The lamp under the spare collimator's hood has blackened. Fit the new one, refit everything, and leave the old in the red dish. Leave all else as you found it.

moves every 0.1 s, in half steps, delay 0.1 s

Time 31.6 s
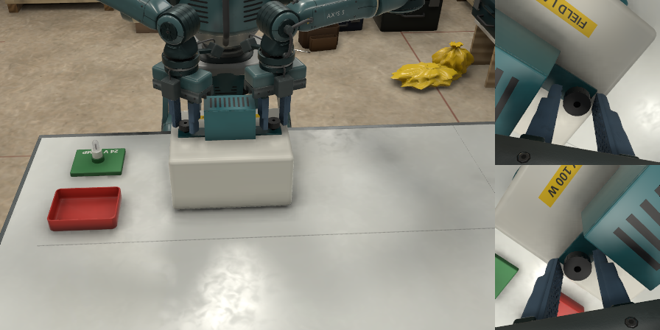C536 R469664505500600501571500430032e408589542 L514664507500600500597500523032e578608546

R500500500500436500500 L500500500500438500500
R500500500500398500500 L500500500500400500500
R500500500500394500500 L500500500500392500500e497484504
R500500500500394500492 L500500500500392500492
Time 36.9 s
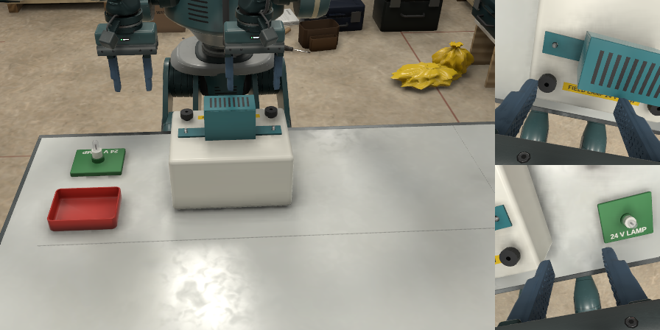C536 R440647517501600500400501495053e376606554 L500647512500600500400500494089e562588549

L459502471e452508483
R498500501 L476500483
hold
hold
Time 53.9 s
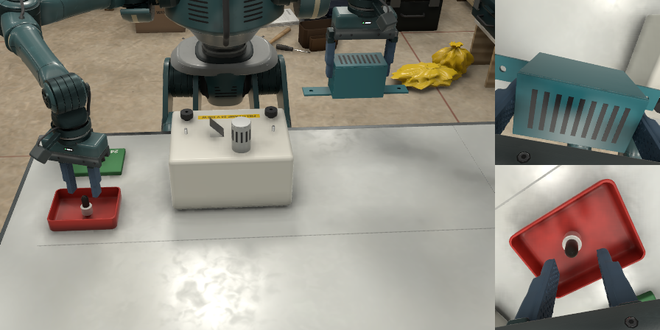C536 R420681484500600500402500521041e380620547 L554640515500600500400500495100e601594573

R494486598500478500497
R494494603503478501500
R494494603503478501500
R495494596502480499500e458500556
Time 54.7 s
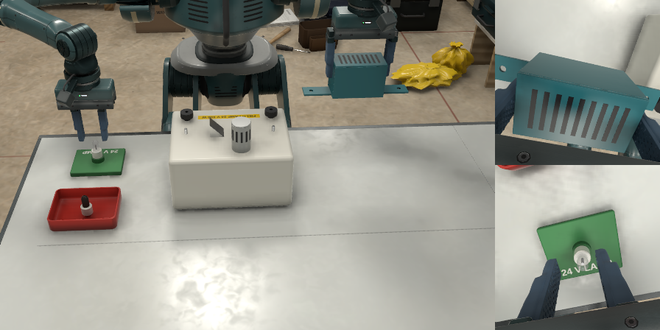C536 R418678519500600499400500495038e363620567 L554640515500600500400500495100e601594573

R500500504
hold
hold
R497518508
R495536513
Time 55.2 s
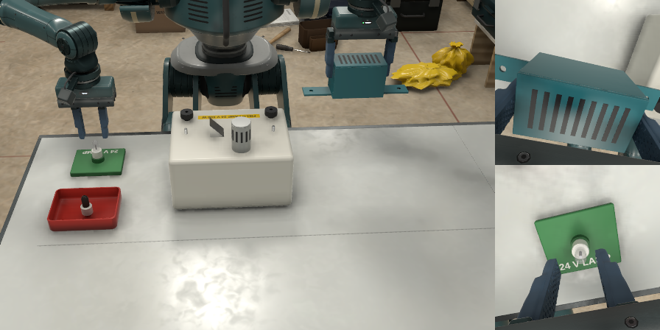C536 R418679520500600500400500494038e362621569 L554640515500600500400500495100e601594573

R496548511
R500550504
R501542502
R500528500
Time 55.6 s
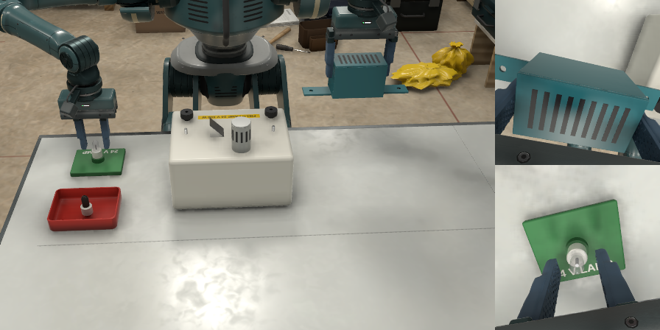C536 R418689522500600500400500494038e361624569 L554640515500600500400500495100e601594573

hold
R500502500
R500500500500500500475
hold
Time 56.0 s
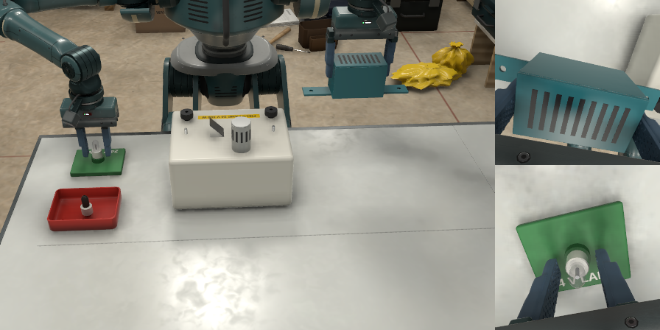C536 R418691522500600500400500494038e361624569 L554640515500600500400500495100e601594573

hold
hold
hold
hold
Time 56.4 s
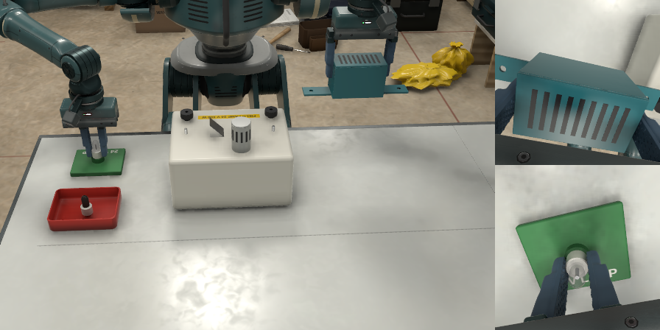C536 R418691522500600500400500494021e361624569 L554640515500600500400500495100e601594573

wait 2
R500480500
R502458499
R510436497
R524422495e514466482
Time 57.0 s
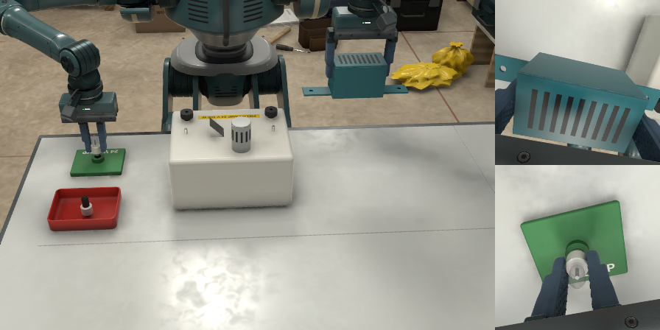C536 R418685522500600500400500494021e361622569 L554640515500600500400500495100e601594573

R548420490e526462463
R567422487e539462448
R575428486
R581430483
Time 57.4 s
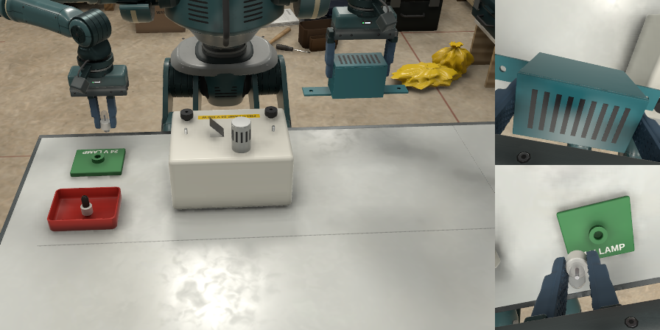C536 R430668520500600500400500494021e369613559 L554639514500600500400500495100e601594573

R583438482
R587444482
R595456481e577462447
R600470481
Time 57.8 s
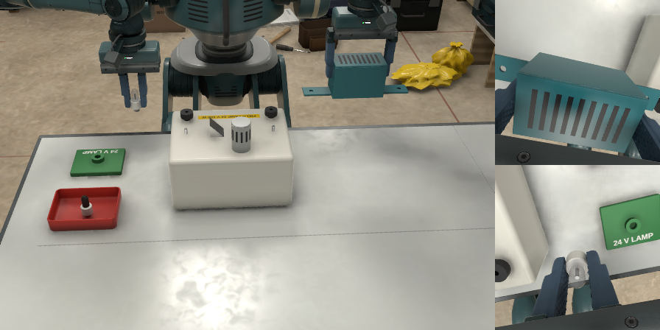C536 R448654516500600500400500494021e384605547 L554640515500600500400500495100e601594573

R601482480
R603490479
R603496479
R603496479e597488471
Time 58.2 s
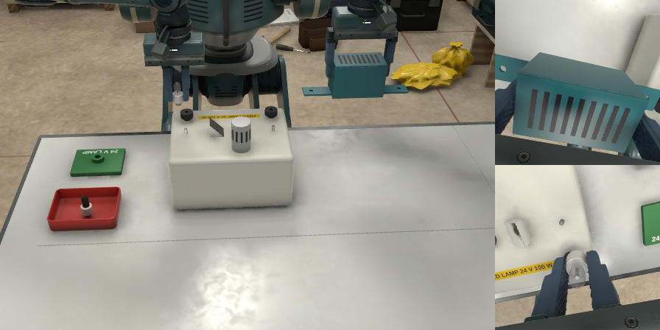C536 R471651511500600501400500494021e405602537 L554640515500600500400500495100e601594573

R598496482
R589496481
R566498486
R545500492
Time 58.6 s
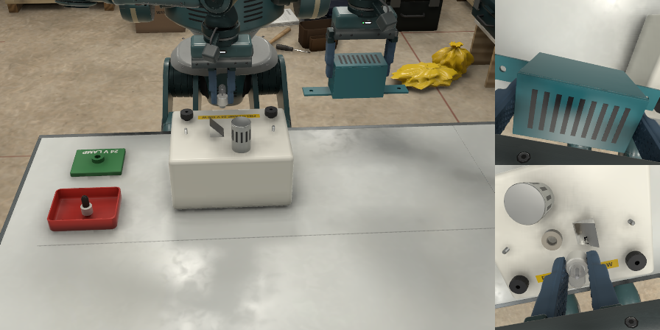C536 R491650507499600501400500494021e424601534 L554640515500600500400500495100e601594573

R522500496
hold
hold
hold
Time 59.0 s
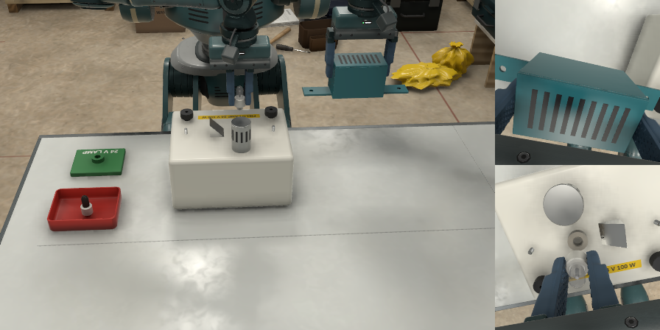C536 R496650506500600500400500494021e427601533 L554640515500600500400500495100e601594573

hold
R500514500
R500530500
R498540501
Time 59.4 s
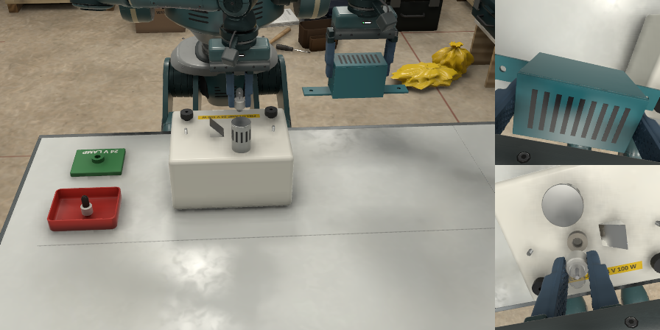C536 R496653506500600500400500494021e426603533 L554640515500600500400500495100e601594573

R499540503
R501532502
R500522500
hold
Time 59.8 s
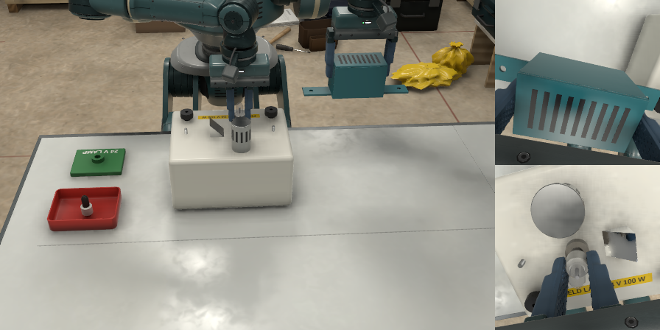C536 R496660506500600500400500494021e426606532 L554640515500600500400500495100e601594573

R500502500
hold
R500500500
hold
R500504500
R500508500
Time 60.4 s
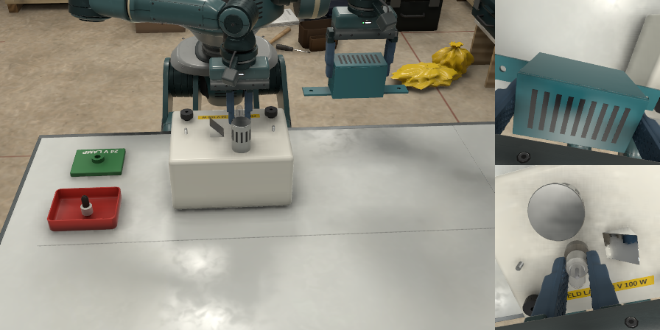C536 R496661506500600500400500494021e426606532 L554640515500600500400500495100e601594573

R500510500
R500510500
R500510500
R500508500
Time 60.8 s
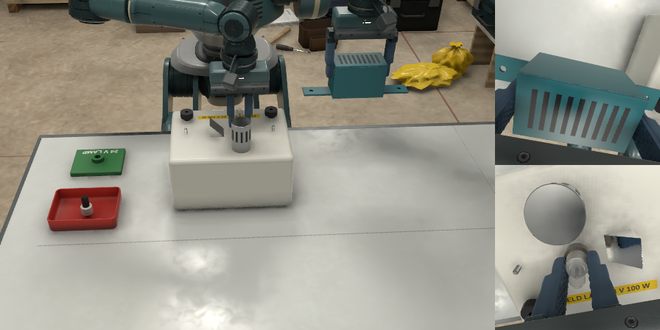C536 R496663506500600500400500494021e426607531 L554640515500600500400500495100e601594573

R500510500
R500514500
R500520500
R500522500
R500526500
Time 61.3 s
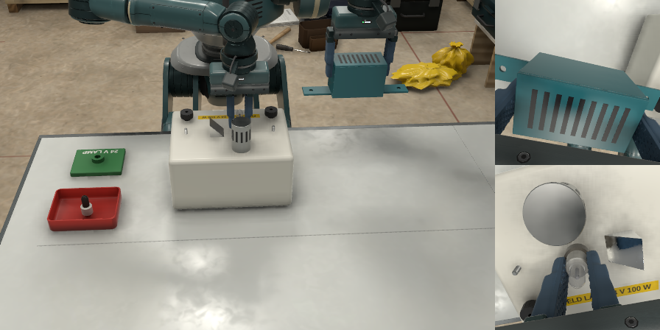C536 R496663506500600500400500494021e426608531 L554639515500600500400500495100e601594573

R500530500
R499502498
hold
hold
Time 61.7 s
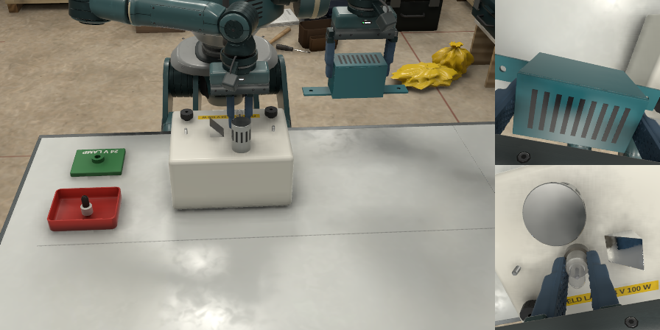C536 R496663506500600500400500494021e425608531 L554640515500600500400500494100e601594573

hold
hold
hold
R500498500
hold
R500496500
hold
hold
R500500500
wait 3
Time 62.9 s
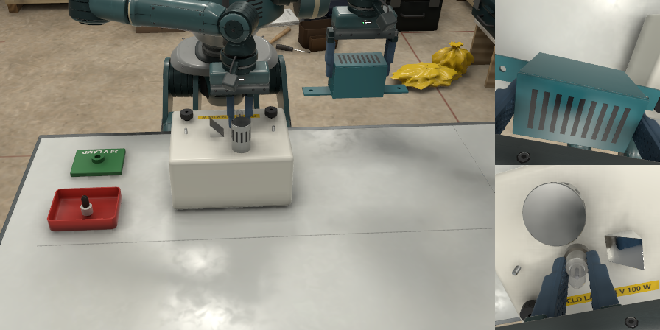C536 R496663506500600500400500494021e426608531 L554640515500600500400500495100e601594573

R500500500500500500517
hold
hold
hold
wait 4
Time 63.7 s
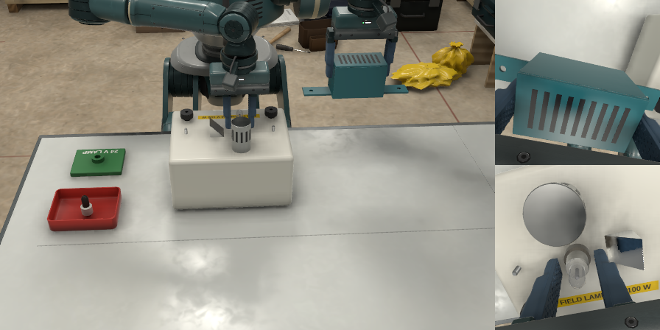C536 R496663506500600500400500494038e426608531 L554640515500600500400500495100e601594573

R500492500
R500472500
R500452496500500500506
R500438482
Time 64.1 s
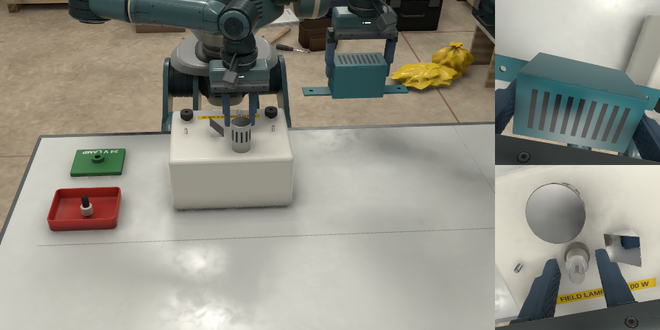C536 R496659506500600500400500494038e426605532 L554640515500600500400500495100e601594573

R501442466500500500513
R502466450
R503488445
R502496454
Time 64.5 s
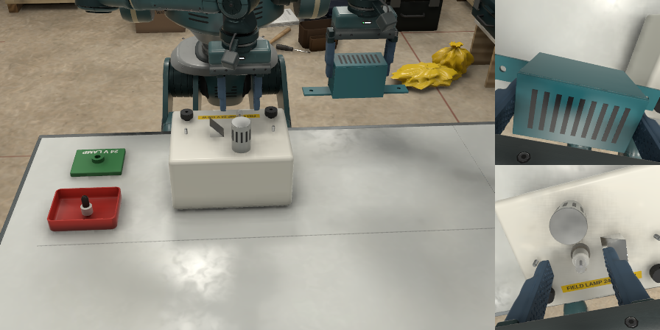C536 R496649498500600500400500494053e432603533 L554640515500600500400500495100e601594573

R501498470
hold
hold
hold
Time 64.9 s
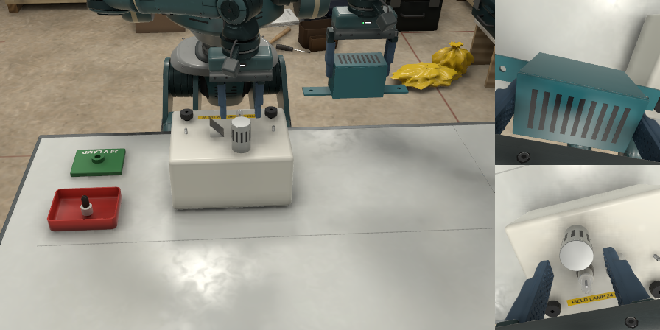C536 R496649493500600500400500494053e434604533 L554640515500600500400500495100e601594573

hold
R500514500
R501530497
R501536497
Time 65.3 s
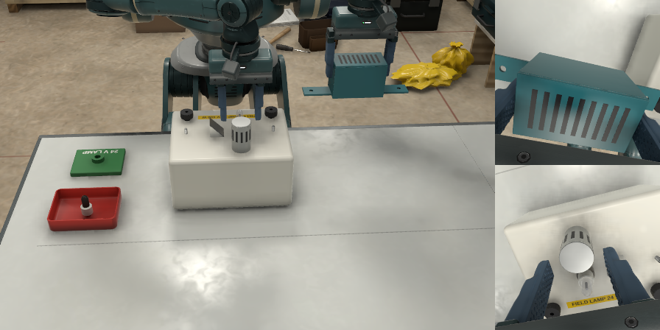C536 R496652492500600500400500494053e434605532 L554640515500600500400500495100e601594573

R500534500
R500526500
R500518500
hold
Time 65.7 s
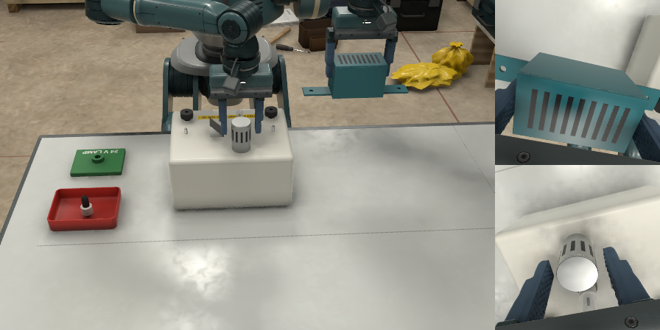C536 R496658492500600500400500494053e433608531 L554640515500600500400500495100e601594573

R500502500
R500500500500500500479
hold
hold
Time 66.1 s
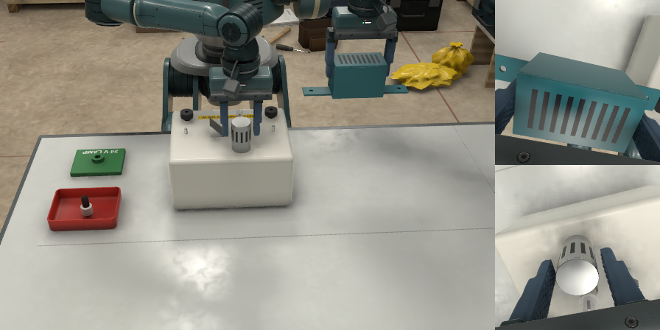C536 R496658492500600500400500494039e433608531 L554640515500600500400500495100e601594573

hold
hold
hold
R500500500500500500494
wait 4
R500476500
R499452503
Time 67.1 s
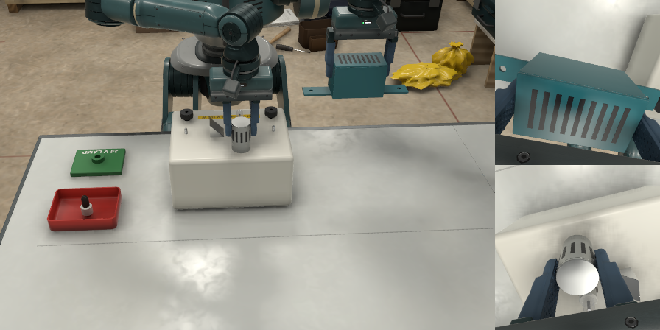C536 R496656492500600500400500494036e434608531 L554640514500600500400500495100e601594573

R500428509
R500418518
R498444541
R495478563e464476508
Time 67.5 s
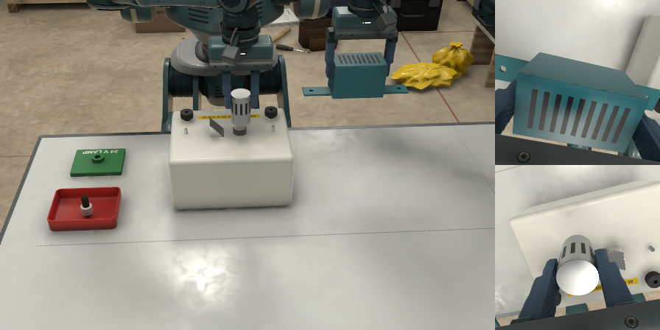C536 R496642497500600500400500494036e433600534 L554640515500600500400500495100e601594573

R494496556e467486505
R499498538e479492503
R501500520
hold
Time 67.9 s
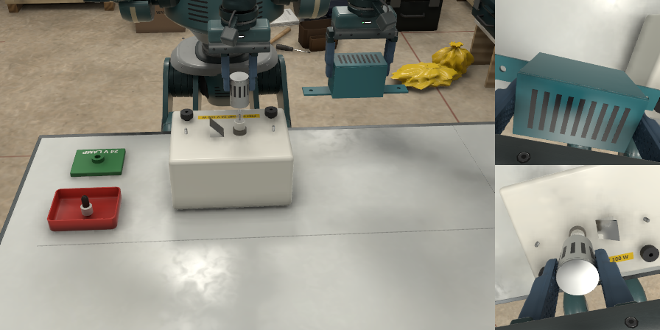C536 R496641506500600500400500494036e428598534 L554640515500600500400500495100e601594573

hold
hold
R500518500
R500536500
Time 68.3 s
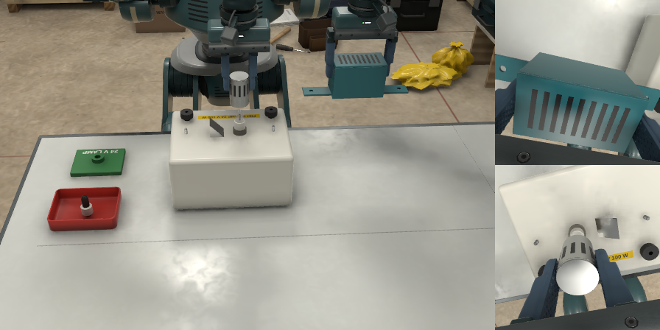C536 R496643506500600500400500494036e427599534 L554640515500600500400500495100e601594573

R500548500
R501552502
R500542500
R500528500499498498500
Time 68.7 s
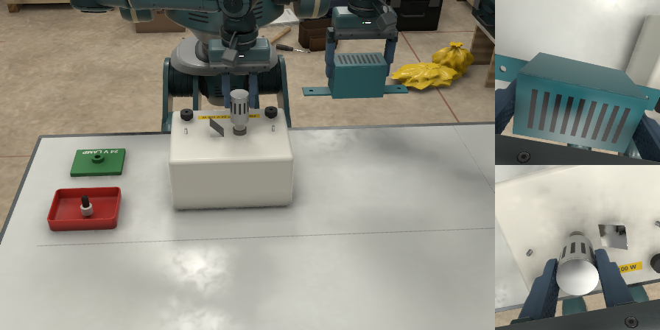C536 R496653506500600500400500494036e426604532 L554640515500600500400500495100e601594573

R500514500
R500502500500500500500
hold
hold
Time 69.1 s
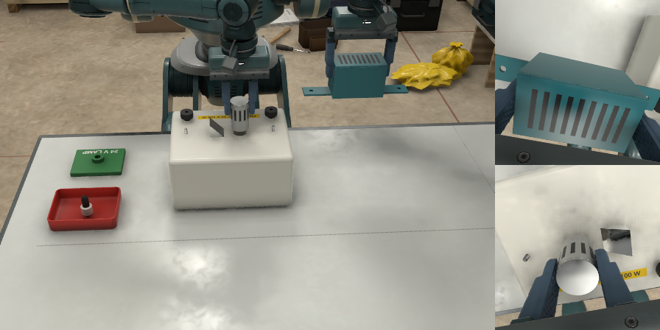C536 R496655506500600500400500494036e426604532 L554640515500600500400500495100e601594573

R498500501
R500504500
R500510500
R500512500
R500510500
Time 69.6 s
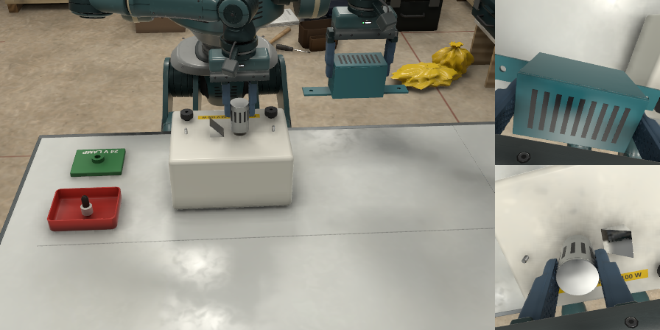C536 R496657506500600500400500494036e426605532 L554640515500600500400500495100e601594573

R500510500
R500510500
R500510500
R500512500
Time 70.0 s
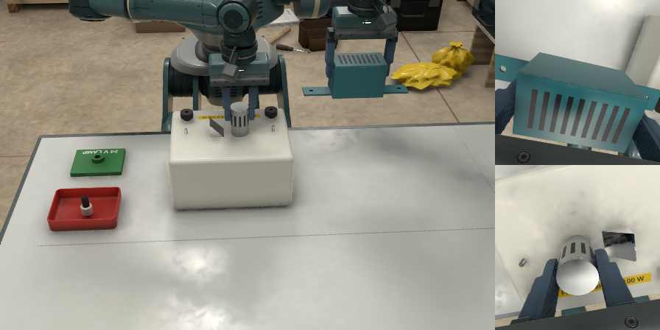C536 R496658506500600500400500494036e426606532 L554640515500600500400500495100e601594573

R500500500
hold
hold
hold
hold
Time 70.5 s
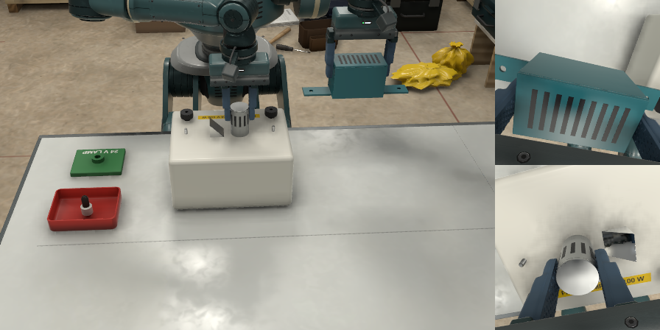C536 R496658506500600500400500494036e426606532 L554640515500600500400500495100e601594573

hold
R500500500500500500517
hold
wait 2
R500492500 L493498499
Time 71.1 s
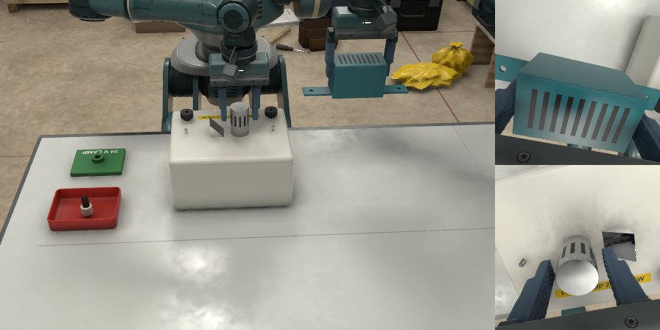C536 R496658506500600500400500494053e426606532 L554640515500600500400500495100e601594573

R500468500 L471500496
R490450503 L446500493
R460450508 L422498491
R428464512500500500497 L408498489e444478458
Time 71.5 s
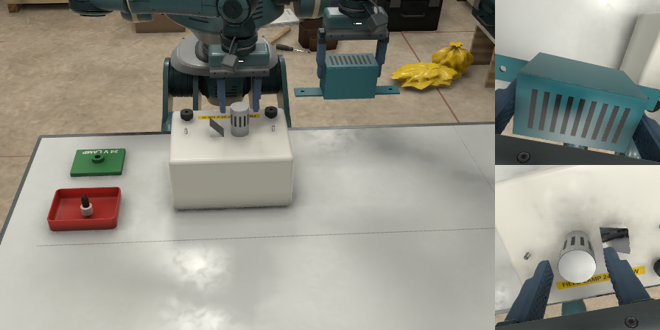C536 R494651507500600500400500494053e422602533 L546640513500600500400500495100e595592567

R408484516 L403498487e437476457
R398496518 L403498487e433480457
R394502520 L403500487e429486459
R394504520501500502494 L403500487e425490461
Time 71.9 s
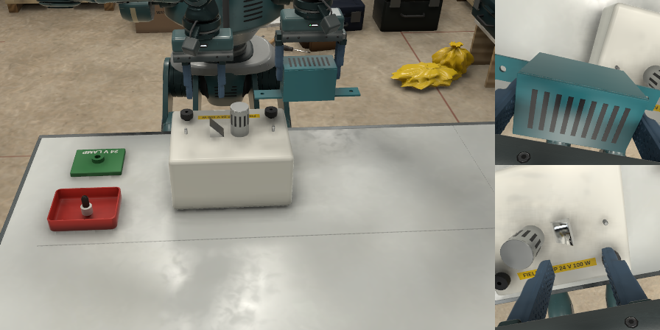C536 R473648510501600499400501494050e401603538 L525639510500600500400500494100e580587557

R394504520 L403498487e423492464
R398504518501502502497 L405498488e421494469
R403504516 L412500489e425498474
R412502516501500502497 L422500491e432500479
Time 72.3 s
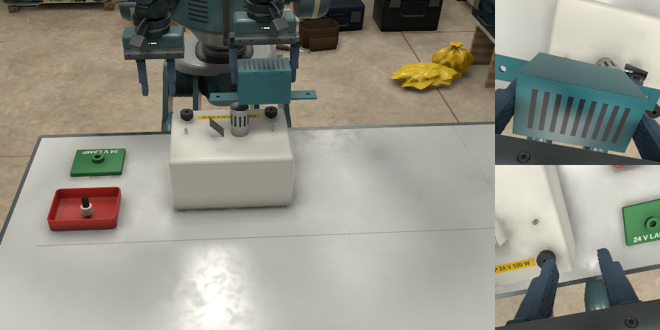C536 R450649515500600500400500495041e382606548 L503639508500600500400500494100e562586550

R433500513 L443498492e449502487
R457500507 L464498495e465502492
R481500502 L483500497
L496500500
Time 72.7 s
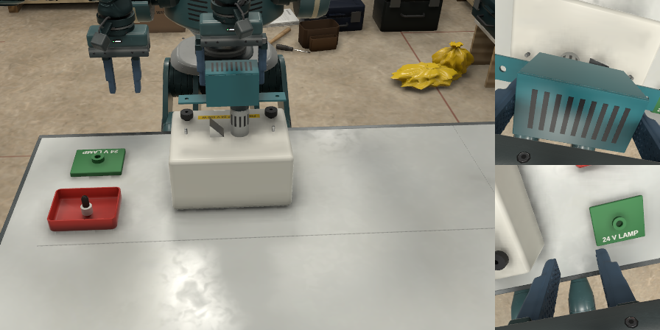C536 R438649517500600500400500494038e375608554 L492639506500600500400500495100e554586548

hold
hold
hold
L500518500
